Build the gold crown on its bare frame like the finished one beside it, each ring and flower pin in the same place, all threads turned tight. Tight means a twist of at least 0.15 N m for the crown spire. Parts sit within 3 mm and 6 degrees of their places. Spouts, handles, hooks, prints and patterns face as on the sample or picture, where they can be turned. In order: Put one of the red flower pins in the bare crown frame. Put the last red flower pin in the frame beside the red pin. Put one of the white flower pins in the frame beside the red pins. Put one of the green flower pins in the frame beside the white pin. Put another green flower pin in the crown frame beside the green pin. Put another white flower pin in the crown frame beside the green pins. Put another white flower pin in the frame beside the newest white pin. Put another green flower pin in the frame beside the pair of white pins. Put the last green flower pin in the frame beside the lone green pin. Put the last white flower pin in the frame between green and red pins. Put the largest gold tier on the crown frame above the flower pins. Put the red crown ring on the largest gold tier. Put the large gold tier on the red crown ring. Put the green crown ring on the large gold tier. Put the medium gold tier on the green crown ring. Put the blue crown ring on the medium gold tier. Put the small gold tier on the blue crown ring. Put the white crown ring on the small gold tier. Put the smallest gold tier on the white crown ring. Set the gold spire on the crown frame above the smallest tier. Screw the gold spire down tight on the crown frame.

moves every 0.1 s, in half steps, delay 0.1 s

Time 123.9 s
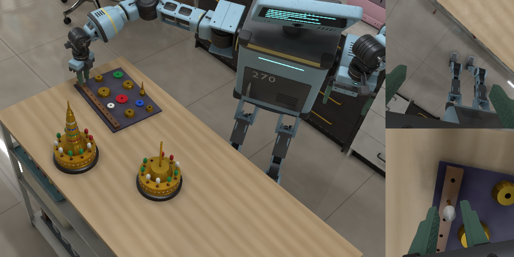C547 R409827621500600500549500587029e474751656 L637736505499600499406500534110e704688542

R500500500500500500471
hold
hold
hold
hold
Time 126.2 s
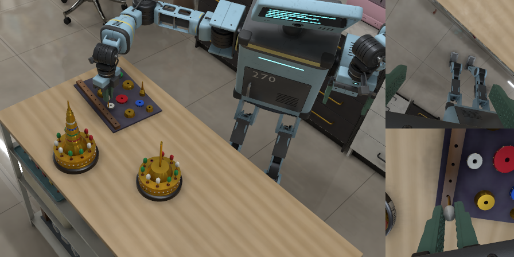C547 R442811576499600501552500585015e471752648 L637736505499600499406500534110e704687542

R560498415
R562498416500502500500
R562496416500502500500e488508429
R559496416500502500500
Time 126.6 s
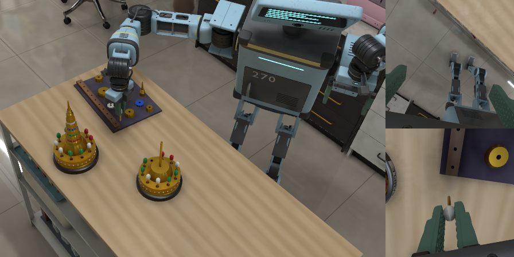C547 R456810557500600500553500585015e468756635 L637736505499600499406500534110e704687542

R560494415
R562498416500502500500
R562496416
R562498416498502499500
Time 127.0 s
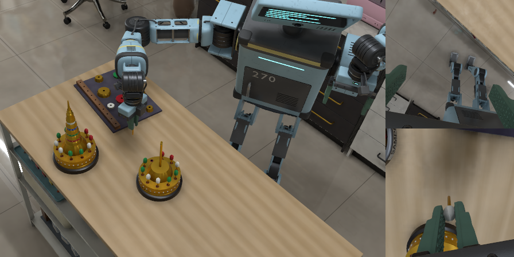C547 R469810539500600500555500584015e467758617 L637736505499600499406500534110e704687542

R562498416498502499500
R558496418500502500500e519500413
R554498422
R538510446499502502500
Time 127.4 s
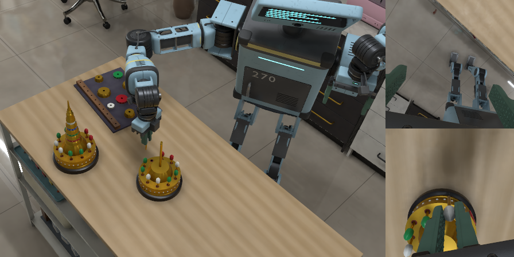C547 R483809520500600500556499583015e470759598 L637736505499600499406500534110e704687542

R521520473
R508514491
hold
hold
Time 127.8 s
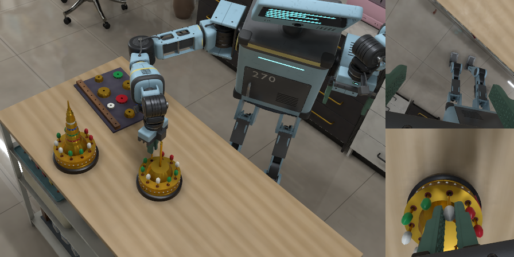C547 R487812515500600500557500582015e473761590 L637736505499600499406500534110e704687542

hold
R500510503
R500518503501500498500
R500522503
R500520500
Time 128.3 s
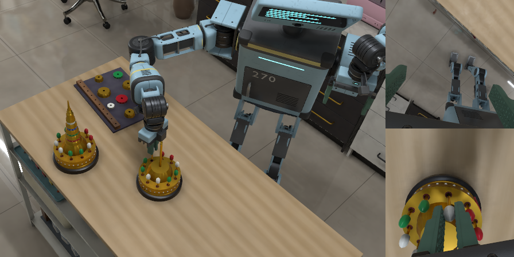C547 R487814515500600500557500582015e473762590 L637736505499600499406500534110e704687542

R500520500
R500522500
R500518500
R500514500
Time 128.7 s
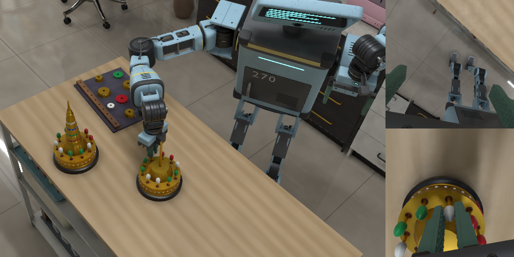C547 R487818515500600500557500582015e473763590 L637736505499600499406500534110e704687542

R500508500
hold
hold
R500502500500500500511
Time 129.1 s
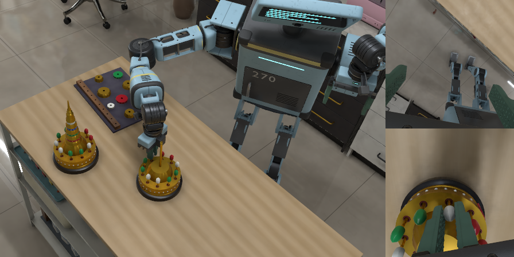C547 R487820515500600500557500582015e473764590 L637736505499600499406500534110e704687542

hold
hold
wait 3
R500482500
R497462503500498500500
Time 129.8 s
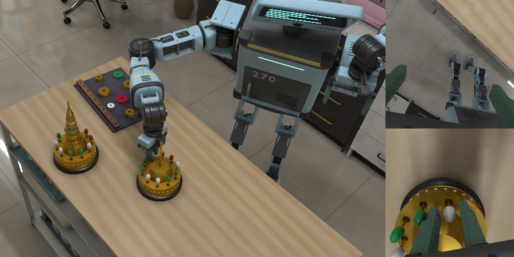C547 R487820515500600500557500583026e473764590 L637736505499600499406500534110e704687542

R489442519500492503500
R478432541503484505540
R465450562505476507540
R458474577505468510539
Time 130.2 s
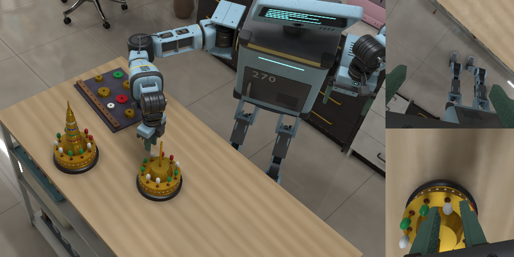C547 R485809519498600501551500586034e471760594 L637736505499600499406500534110e704687542

R452488583506466511500
R452488583505466510500
R454488581504466511500
R454490581502466513500
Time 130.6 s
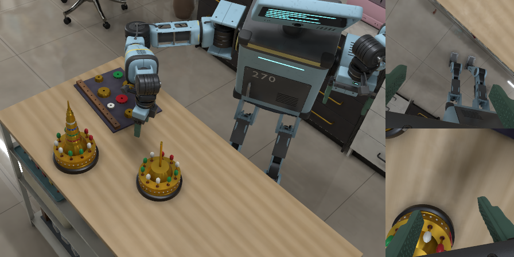C547 R474804537490599503528500596073e467757611 L637736505499600500406500534110e704687542

R454492581502466513500
R454492581501466511500
R453498579501466511500
R453504579501466511500
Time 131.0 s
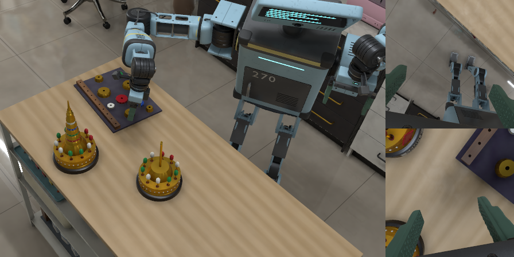C547 R464802555481598500502500600073e467755631 L637736505499600500406500534110e704687542

R456512576499466510500
R457518574498466511500
R457524574498466511500e538492591
R459530573497466510500e545494592
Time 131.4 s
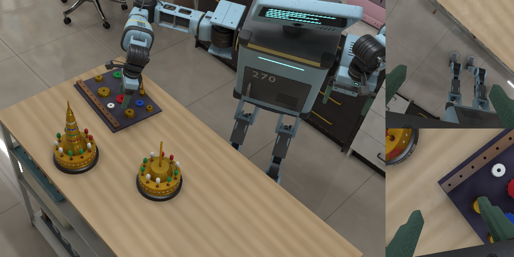C547 R454804572473596493476500597073e472751652 L637736505499600500406500534110e704687542

R458536570494464510500e550490586
R459538573495464512500e551486573
R460540571494466510500e550490564
R458540570494466510500e550492559
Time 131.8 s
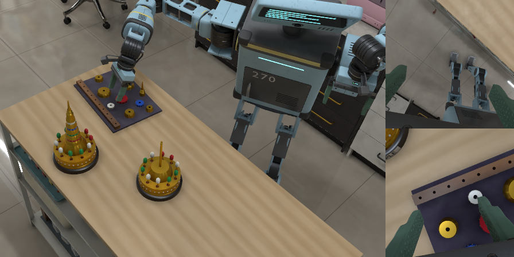C547 R445812588468593483451500587073e483750670 L637736505499600500406500534110e704688541

R460538568492466509500
R461540570492466509500
R461536570492466509500
R464536567493468508500e529512528
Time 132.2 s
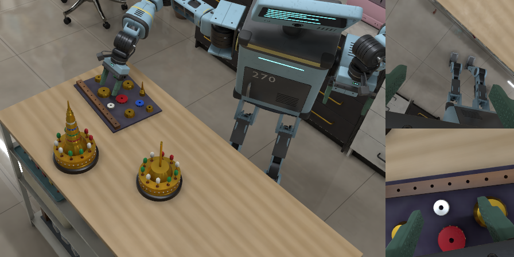C547 R436821603469590469430500572073e493748681 L637736505499600499406500534110e704688542

R473528550495474506500
R481518531496482505500
R491510516
R497502503499498502500
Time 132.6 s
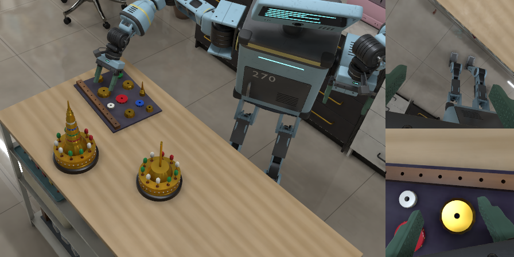C547 R430827614472587459418500557073e497751686 L637736505499600499406500534110e704687542

hold
hold
R502510501
R502524501
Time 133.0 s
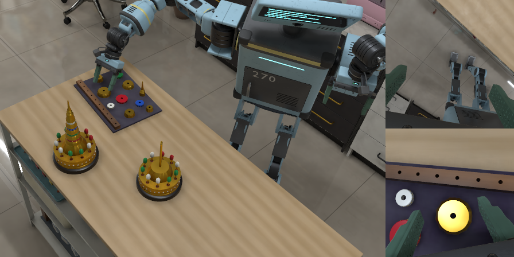C547 R429827615472586459417500556073e497751686 L637736505499600499406500534110e704687542

R502536501
R500540500
R499534502
R500522500
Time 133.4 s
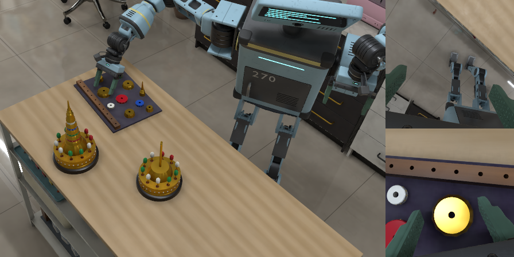C547 R430834615472586459417500556073e495752684 L637736505499600499406500534110e704687542

R500510500
Re500508500
hold
R500500500501500498460
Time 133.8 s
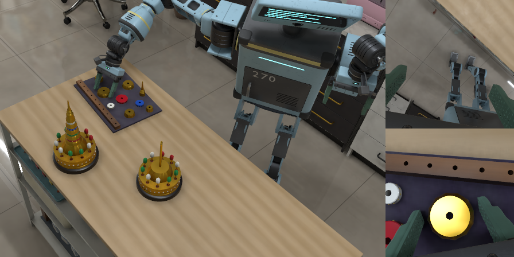C547 R430837615472586459417500556073e495753684 L637736505499600499406500534110e704687542

R500500500501500498460
R500500500500500500460
R500500500500500500460
R502500501500500500490
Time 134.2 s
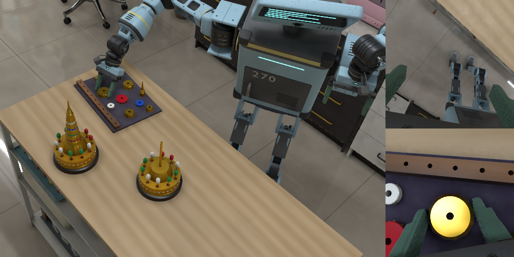C547 R430837615472587459417500556059e495753684 L637736505499600499406500534110e704687542

R500500500500500500490
R500500500500500500490
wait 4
R501482498
R504462493
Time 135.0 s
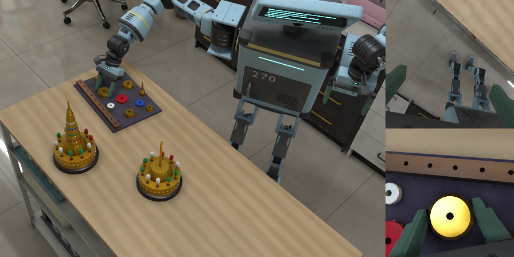C547 R430837615472587459417500556059e495753684 L637736505499600499406500534110e704687542

R520448467499498502500
R538442440499496502500e501484498
R550448424e495490496
R553456417500496500500e485494487
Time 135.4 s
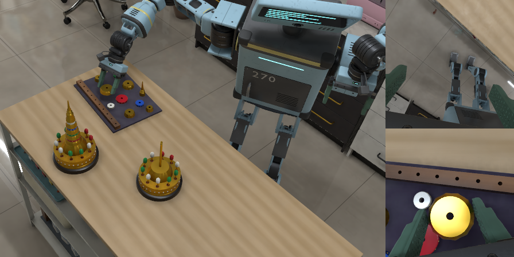C547 R435826606472587458417499555059e496750684 L637737505500600500406500534110e704687542

R554458412e477496480
R556460414498496499500e472502474
R554456412497496500500e468504467
R554458412497496500500e463508460
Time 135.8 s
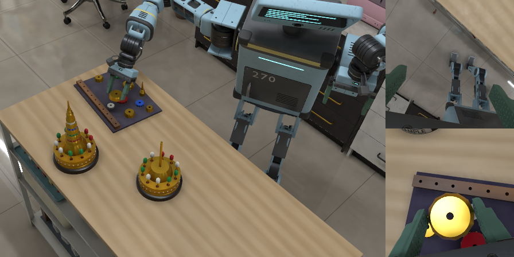C547 R447816587473586457415500553059e491749680 L637736505499600499406500534110e704687542

R556458414499496502500e460510455
R555458415500496500500e456510447
R556460414498494499500
R554460412
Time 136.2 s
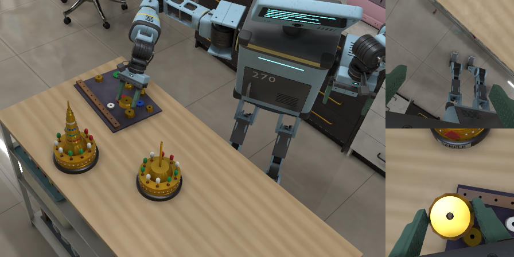C547 R460807569474586456414500550059e483751670 L637736505500600499406500534110e704688542

R553458414499496502500
R555458415499496502500
R556458414499496502500
R556460414499496502500
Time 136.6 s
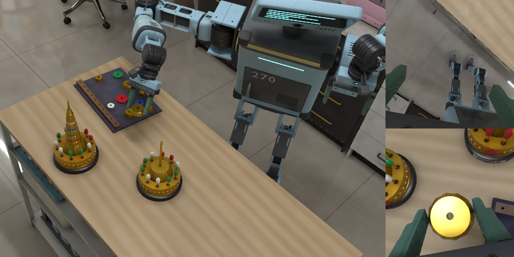C547 R472798550475585454412500548059e473753653 L637736505499600499406500534110e704688542

R554458412499496502500
R553458414498496499500e482494389
R555460415498496499500e489490393
R555458415499496502500e497486390
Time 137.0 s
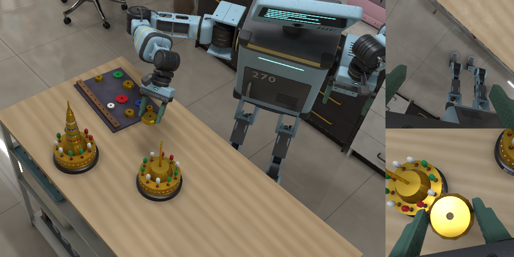C547 R484789530476585453411500545059e467753629 L637736505499600499406500534110e704687542

R555460415499496502500
R551460420499496502500
R539470439
R527480460497498500500
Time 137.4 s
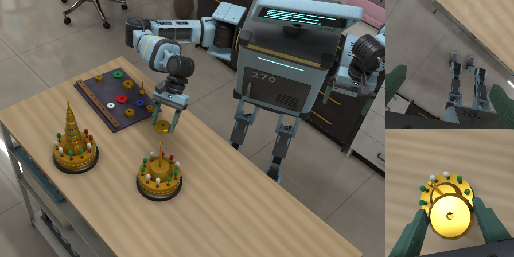C547 R496781513477585452410500543059e468750605 L637736505499600499406500534110e704688542

R513488479
hold
hold
hold
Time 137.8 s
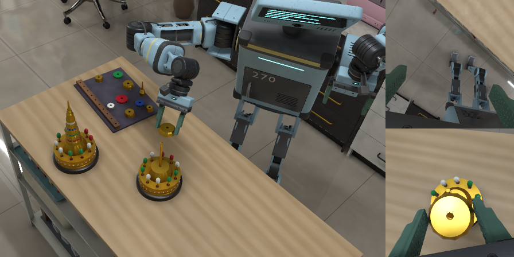C547 R498779509477584451409500542059e470749598 L637736505499600499406500534110e704688542

R493502484
R483504467
R482506463
R485508469
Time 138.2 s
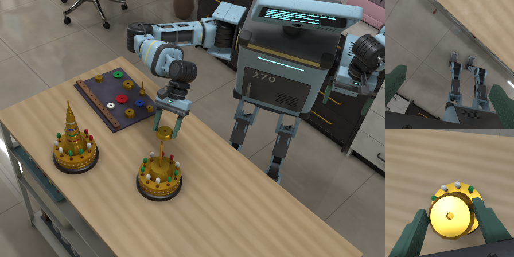C547 R496780504477584451409500542059e470750596 L637736505499600499406500534110e704688542

R490510478
R495514490
R498518496
R498520499
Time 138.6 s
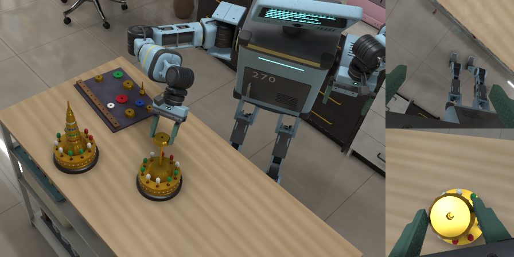C547 R494782500477584451409500542059e471751593 L637736505499600499406500534110e704688542

R500512500
hold
hold
R502506501
R502512501e499496504
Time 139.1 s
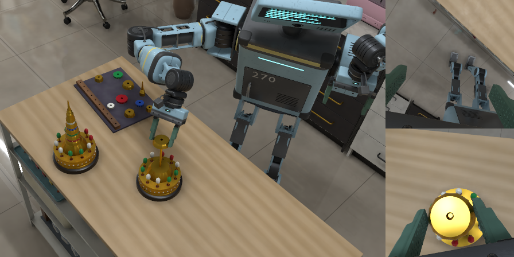C547 R494785500477584451409500542059e471752594 L637736505499600499406500534110e704688542

R502514501
R502516501
R502534501507500498500
R500552500510500495500
